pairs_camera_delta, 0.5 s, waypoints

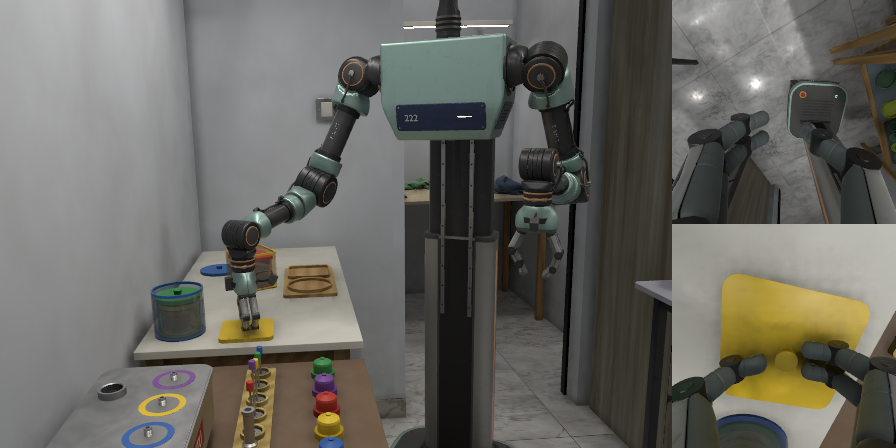R -220 255 1427, 3 98 19, 34 17 -92, 31, tips 0 -24 129, 12 24 130, -12 23 131. L 441 102 1280, 3 98 19, -90 -6 43, 31, tips 0 24 146, 12 -23 147, -12 -23 147. Base. Camera 1323, -3 -98 -19

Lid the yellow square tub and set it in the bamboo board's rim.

R: position x=+1 y=+7 z=+1 rotation rx=-0.2 ry=+0.0 rz=+0.1 thumb thumb_x=+0 thumb_y=+0 thumb_z=+1 index index_x=+0 index_y=+0 index_z=+0 middle middle_x=+0 middle_y=+0 middle_z=+0 | L: position x=+0 y=+0 z=+0 grip=+1 thumb thumb_x=+0 thumb_y=+1 thumb_z=+1 index index_x=+0 index_y=+0 index_z=+0 middle middle_x=+0 middle_y=+0 middle_z=+0 | base forward=+0 left=+0 turn_left=+0.0
